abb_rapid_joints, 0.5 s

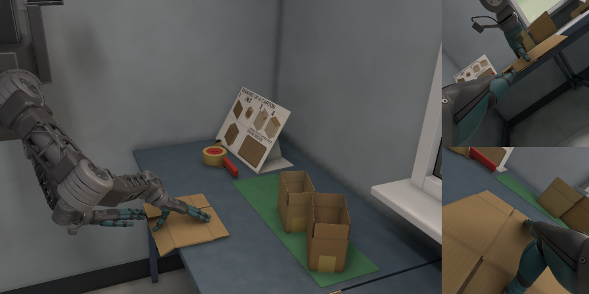R joints 43 55 -88 107 10 -53 83, 468 -227 791, 0 0 -100, 100 -1 0, 96, tips 15 -31 113, 27 146 94, 5 159 94, -17 147 95. L joints -4 -2 -74 74 -72 -71 98, 286 -129 732, 45 0 -89, -89 0 -45, 30, tips 55 -104 75, 27 -144 97, 5 -154 102, -18 -145 97. Torso joints 430. Base. Camera 197 -1432 1652, 31 86 -41, 94 -33 1
T_ROB_R: MoveAbsJ [43.4,55.1,-87.8,106.9,10.4,-52.7,83.1], vmax, fine, tool0;
T_ROB_R: g_MoveTo 96.0;
T_ROB_R: Set_thumb [15.2,-30.7,113.5];
T_ROB_R: Set_index [27.2,145.5,94.4];
T_ROB_R: Set_middle [5.2,159.3,94.4];
T_ROB_R: Set_ring [-17.5,147.4,94.8];
T_ROB_L: MoveAbsJ [-4.5,-1.8,-74.4,74.2,-72.2,-70.6,98.0], vmax, fine, tool0;
T_ROB_L: g_MoveTo 29.8;
T_ROB_L: Set_thumb [55.3,-103.9,74.7];
T_ROB_L: Set_index [26.6,-143.8,96.5];
T_ROB_L: Set_middle [4.7,-153.6,102.0];
T_ROB_L: Set_ring [-17.6,-145.1,97.5];
Set_torso [430.1];
Set_base [0.0,0.0,0.0];

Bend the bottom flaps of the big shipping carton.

T_ROB_R: MoveAbsJ [42.5,54.7,-88.3,105.6,9.2,-51.6,83.6], vmax, fine, tool0;
T_ROB_R: Set_thumb [8.4,-14.9,121.3];
T_ROB_R: Set_index [29.6,147.9,91.7];
T_ROB_R: Set_middle [2.2,146.9,108.2];
T_ROB_R: Set_ring [-16.1,144.7,97.8];
T_ROB_L: MoveAbsJ [-0.3,-1.4,-74.7,75.2,-67.3,-70.6,96.0], vmax, fine, tool0;
T_ROB_L: g_MoveTo 30.1;
T_ROB_L: Set_thumb [55.4,-104.3,75.0];
T_ROB_L: Set_middle [4.7,-154.2,101.5];
T_ROB_L: Set_ring [-17.6,-144.9,97.8];
